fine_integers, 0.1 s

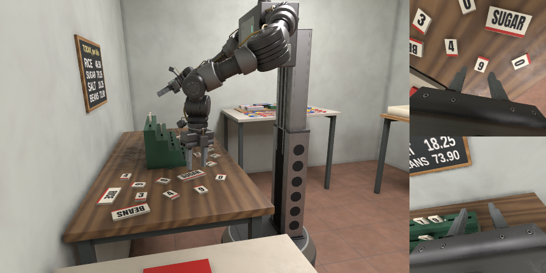R 596 -190 300, 88 5 -47, 9 -99 6, 48. L 454 465 101, 7 0 -100, -90 -44 -6, 48. Base. Camera 520 1291 419, -11 -96 -25, -99 13 -4
59618,-18955,29994,26807,1630,16158,4764,45437,46525,10120,-26301,16472,-976,4774,0,0,0

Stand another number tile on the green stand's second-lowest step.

59608,-18962,29994,26806,1630,16165,4763,44414,46610,6158,-25754,17889,-51,4774,-1,0,0
